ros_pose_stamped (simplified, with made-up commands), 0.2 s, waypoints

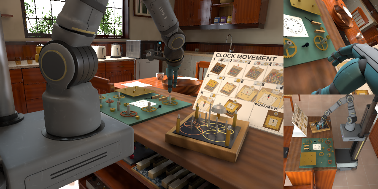R 474 32 143, 2 1 -100, 86 51 2, 65, tips 13 1 105, 20 78 106, 5 78 106. Base. Camera -147 -468 323, 66 71 -26, 74 -68 1
pose: {position: {x: 0.4736, y: 0.0320, z: 0.1427}, orientation: {x: 0.493, y: 0.870, z: 0.009, w: 0.006}}
gripper: {position: 0.0647}
thumb: {thumb_x: 0.0128, thumb_y: 0.0006, thumb_z: 0.1047}
index: {index_x: 0.0202, index_y: 0.0779, index_z: 0.1056}
middle: {middle_x: 0.0051, middle_y: 0.0780, middle_z: 0.1057}
base: {forward: 0.0000, left: 0.0000, turn_left: 0.000}

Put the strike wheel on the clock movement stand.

pose: {position: {x: 0.4257, y: 0.1035, z: 0.1205}, orientation: {x: 0.305, y: 0.952, z: 0.019, w: 0.001}}
gripper: {position: 0.0642}
thumb: {thumb_x: 0.0128, thumb_y: 0.0009, thumb_z: 0.1047}
index: {index_x: 0.0202, index_y: 0.0785, index_z: 0.1054}
middle: {middle_x: 0.0051, middle_y: 0.0778, middle_z: 0.1057}
